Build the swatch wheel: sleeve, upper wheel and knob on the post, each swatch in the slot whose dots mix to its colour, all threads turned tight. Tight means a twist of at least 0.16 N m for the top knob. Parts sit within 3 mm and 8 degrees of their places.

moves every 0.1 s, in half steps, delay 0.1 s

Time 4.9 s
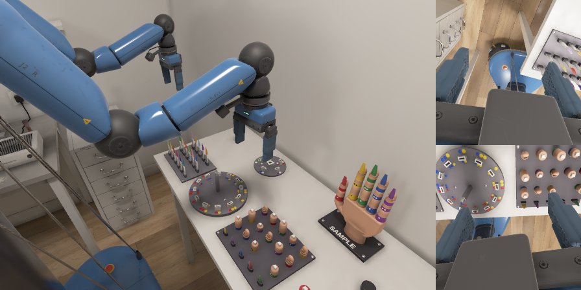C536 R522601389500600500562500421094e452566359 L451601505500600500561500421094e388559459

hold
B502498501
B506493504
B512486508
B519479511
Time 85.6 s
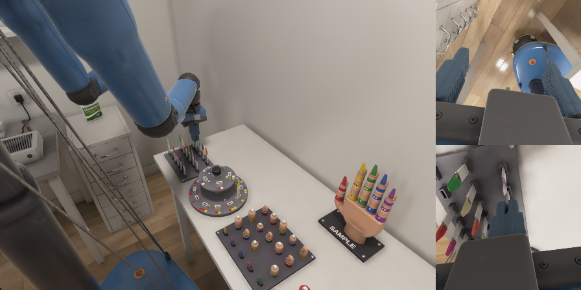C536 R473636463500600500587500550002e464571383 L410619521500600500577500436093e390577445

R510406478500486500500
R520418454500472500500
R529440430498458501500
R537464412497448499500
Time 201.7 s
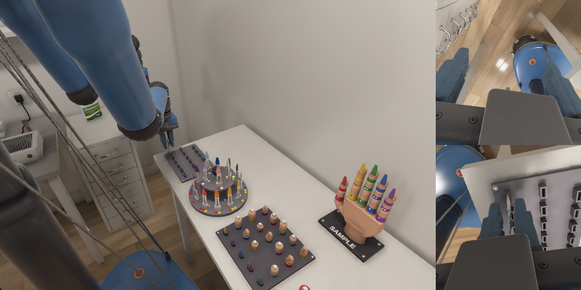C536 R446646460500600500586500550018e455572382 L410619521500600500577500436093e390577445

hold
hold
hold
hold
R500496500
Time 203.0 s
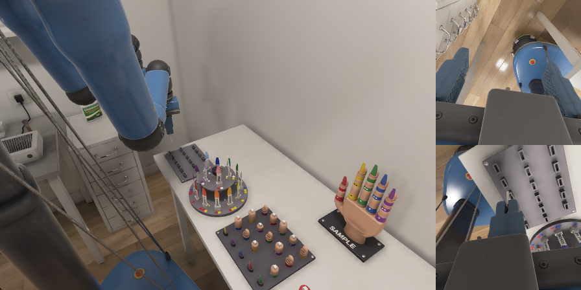C536 R455625453500600501600500510002e458576373 L410619521500600500577500436093e390577445

R580490434497604499500
R580496434499606498500
R578500435499604498500
R578500435500604500500
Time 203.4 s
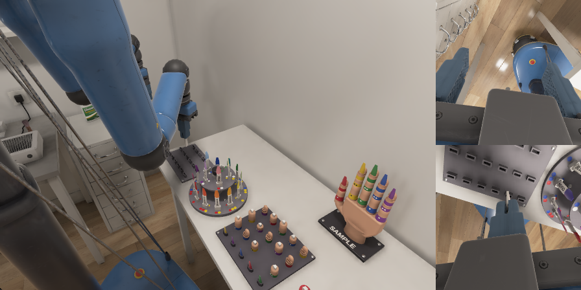C536 R472623438500600500577500436002e462579360 L410619520500600500577500436093e390577445

R578500435500604500500
R576502436499602498500
R577502438497602499500
R572500441499596498500
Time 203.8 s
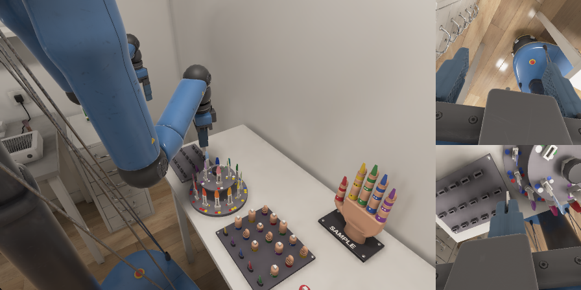C536 R489623424499600500508500400002e462580351 L410619520500600500577500436093e390577445

R559500450499580498500
R545500463499562498500
R528506477500538500500
R513510490500516500500
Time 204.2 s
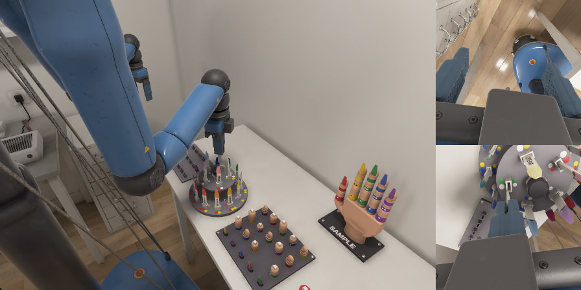C536 R500624416500600500461500408002e462580347 L410619520500600500577500436093e390577445

R503506498
R500500500499502498500
hold
hold
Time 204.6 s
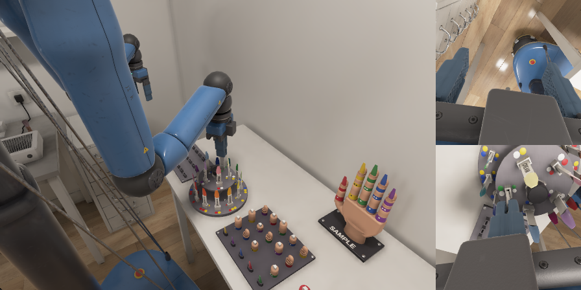C536 R500625415500600500459500409002e462581347 L410619521500600500577500436093e390577445

hold
R499502498
R499504498501502502500
R499508498
R500510500
R500508500
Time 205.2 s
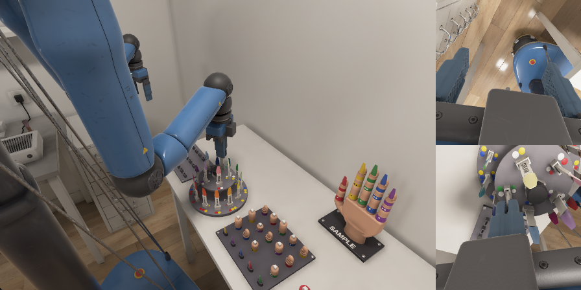C536 R500626415500600500458500409002e461581347 L410619521500600500577500436093e390577445

R500508500
R499510498
R499510498
R500510500
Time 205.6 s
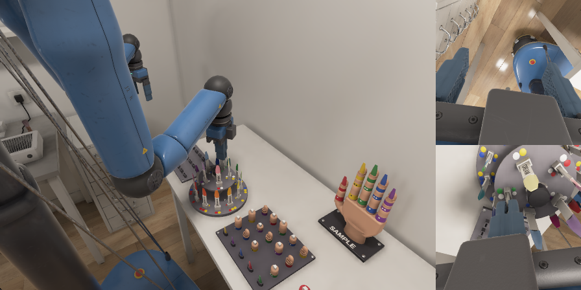C536 R500628415500600500458500409002e461581346 L410619521500600500577500436093e390577445

R500508500
R500504500
hold
hold
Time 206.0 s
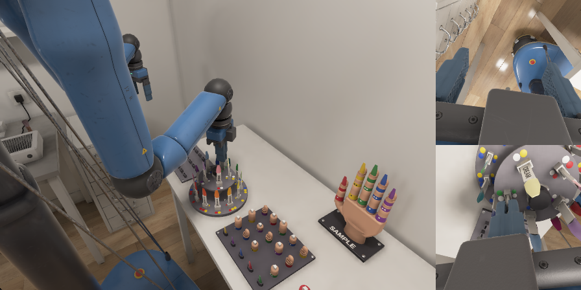C536 R500629415500600500458500409002e461581346 L410619520500600500577500436093e390577445

hold
hold
hold
hold
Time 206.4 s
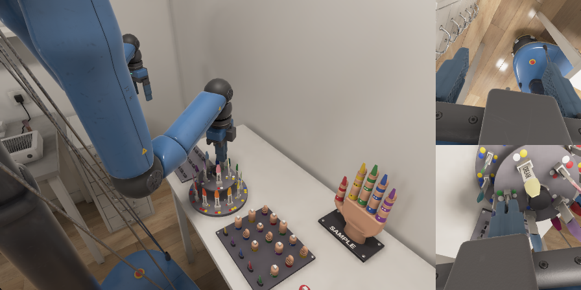C536 R500629415500600500458500409002e461581346 L410619521500600500577500436093e390577445

hold
hold
hold
R499500498500500500510
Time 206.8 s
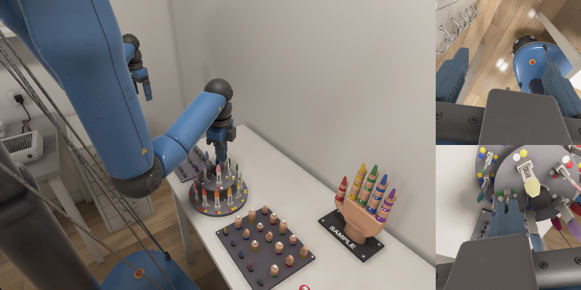C536 R500629415500600500458500409002e461581346 L410619520500600500577500436093e390577445

R499500498500500500508
hold
hold
hold
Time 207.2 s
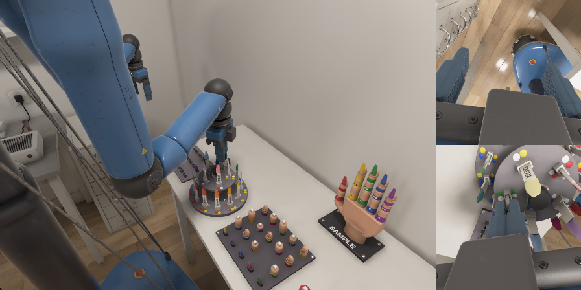C536 R500629415500600500458500409010e461581346 L410619521500600500577500436093e390577445

R501490502
R501474502
R500452500
R500436500
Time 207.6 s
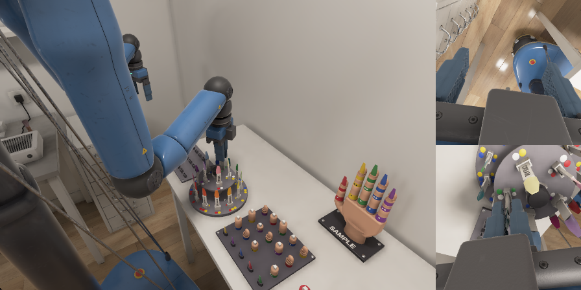C536 R500625415500600500458500409010e461581347 L410619521500600500577500436093e390577445

R500444500
R501468497500498500540
R505486481500488500540
R513496463500474500540
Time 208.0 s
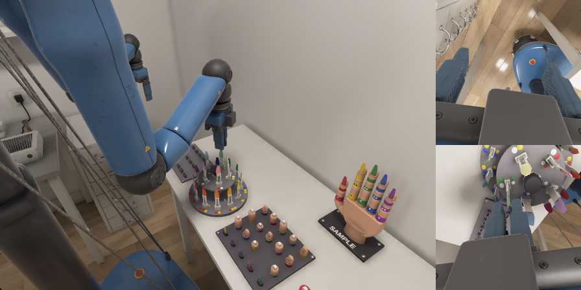C536 R500616414500600501460500408010e462580347 L410619521500600500577500436093e390577445

R521500440500456500540
R529500417499442498540
R532500403499432498540
R533500401500428500540
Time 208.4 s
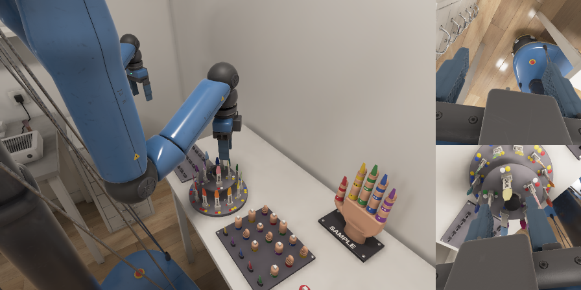C536 R506615400500600501495501400057e456580339 L410619521500600500577500436093e390577445

R533500401498428501530
R535500400497428499500
R533500408499434498500
R527500422499442498500
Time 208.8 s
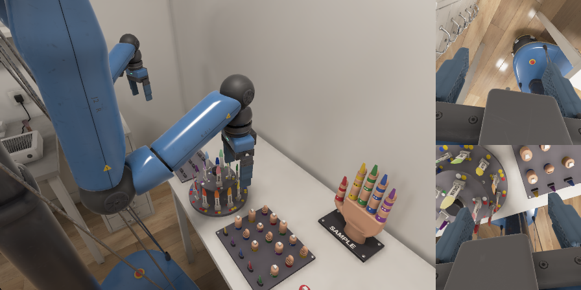C536 R513615378499600501548501412094e448580337 L410619520500600500577500436093e390577445

R520500442499458498500
R513500463499474498500
R507500480497486499500
hold
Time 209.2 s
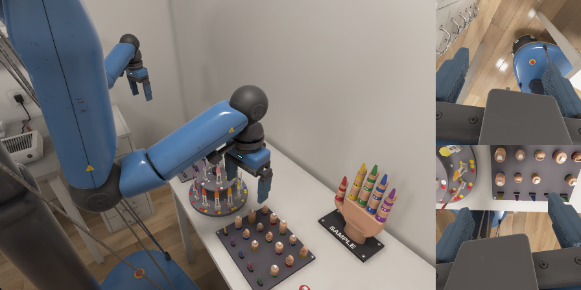C536 R517615367500600501570501429094e446579338 L410619520500600500577500436093e390577445

hold
hold
hold
hold
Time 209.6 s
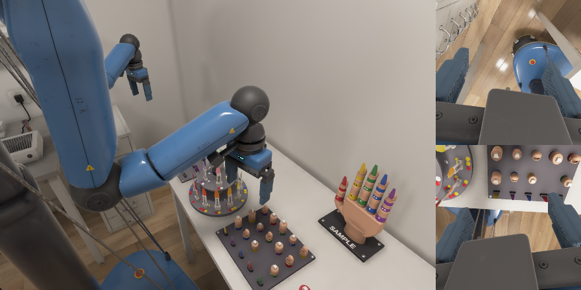C536 R517615366500600500571500429094e446579338 L410619521500600500577500436093e390577445

hold
hold
hold
hold
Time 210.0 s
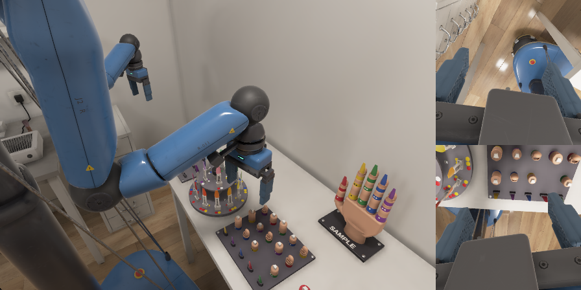C536 R517615366500600500571500429094e446579338 L410619520500600500577500436093e390577445

hold
hold
hold
hold
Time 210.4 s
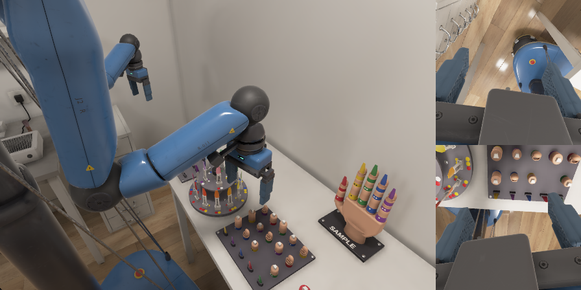C536 R517615366500600500571500429094e446579338 L410619521500600500577500436093e390577445

done
